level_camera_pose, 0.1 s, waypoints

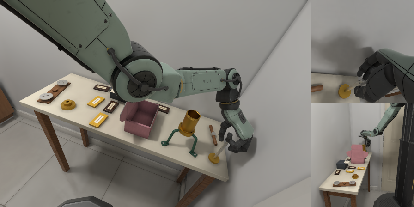R 376 422 347, 0 100 0, 70 0 -72, 27, tips 19 33 148, 31 79 150, 8 79 150, -13 48 80. Base. Camera 555, 11 62 78, 98 -18 0
R594606337500600500570500428027t500500500i500500500m500500500r500500500 B500500500

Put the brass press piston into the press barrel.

R594609337500600500570500428015t500505500i500492500m500493500
